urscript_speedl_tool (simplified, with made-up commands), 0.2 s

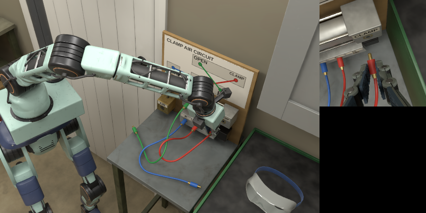R 185 919 775, 24 92 30, 77 0 -64, 13. Base. Camera 1075, 1 72 69, 100 -1 0

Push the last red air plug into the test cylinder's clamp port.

speedl(in_tool([0.041, 0.011, -0.038, 0.09, 0.05, -0.22]), a=5)
rq_move(255)
set_base([0.000, 0.000, 0.00])
